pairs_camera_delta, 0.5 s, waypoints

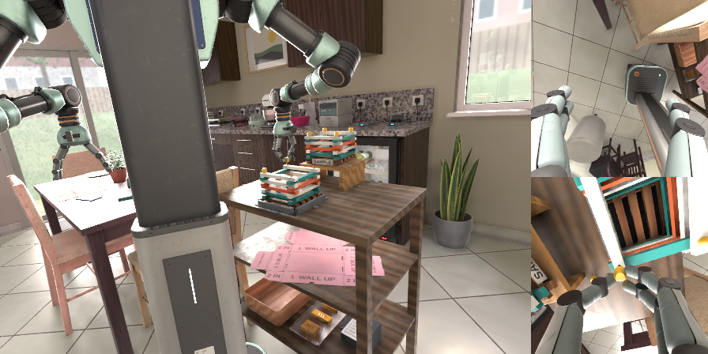R 83 -80 1157, 9 96 26, -86 20 -46, 9, tips 0 -13 146, 12 15 147, -12 11 145. L -588 -17 925, 9 96 25, 96 -16 24, 126, tips 0 75 145, 12 -74 147, -12 -74 147. Base. Camera 385, -9 -96 -26

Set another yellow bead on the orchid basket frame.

R: position x=+1 y=+9 z=+3 rotation rx=+0.0 ry=+0.0 rz=-0.1 grip=-9 thumb thumb_x=+0 thumb_y=+3 thumb_z=-1 index index_x=+0 index_y=-5 index_z=-2 middle middle_x=+0 middle_y=+0 middle_z=+0 | L: position x=+0 y=+0 z=+0 | base forward=+0 left=+0 turn_left=+0.0
